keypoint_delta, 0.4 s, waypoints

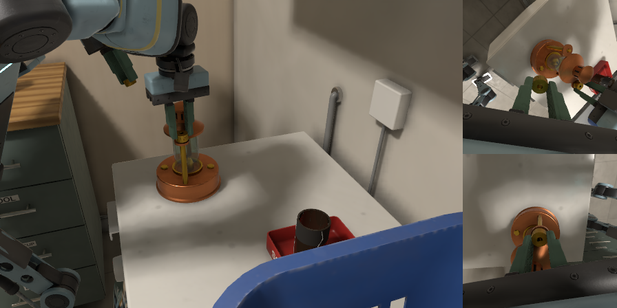R -103 363 682, 0 100 -1, -89 -1 -45, 23. L -231 297 809, 40 91 -12, 74 -40 -55, 24. Base. Camera 537, 0 52 85, 100 1 0

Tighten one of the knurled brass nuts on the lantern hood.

R500500501508499511494500488 L500500501493504506508496494 B500500500
